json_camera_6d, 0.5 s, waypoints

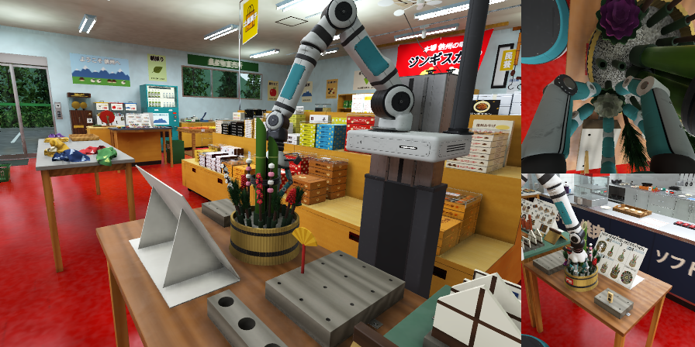R 41 68 1019, -8 100 -1, -99 -8 7, 46, tips 0 -30 145, 29 -10 146, 18 25 146, -18 26 145, -30 -10 146. Base. Camera 1190, 2 -98 -22
{"arm": {"position": [0.041, 0.068, 1.019], "rotation": [-0.066, -0.020, -0.998, -0.995, -0.080, 0.068], "gripper": 0.046, "thumb": [0.000, -0.030, 0.145], "index": [0.029, -0.010, 0.146], "middle": [0.018, 0.025, 0.146], "ring": [-0.018, 0.026, 0.145], "little": [-0.030, -0.010, 0.146]}, "base": [0.000, 0.000, 0.000]}

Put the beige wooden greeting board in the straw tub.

{"arm": {"position": [0.044, 0.031, 1.020], "rotation": [-0.066, -0.020, -0.998, -0.995, -0.080, 0.068], "gripper": 0.050, "thumb": [0.000, -0.033, 0.146], "index": [0.032, -0.011, 0.146], "middle": [0.020, 0.028, 0.146], "ring": [-0.020, 0.027, 0.146], "little": [-0.032, -0.011, 0.146]}, "base": [0.000, 0.000, 0.000]}
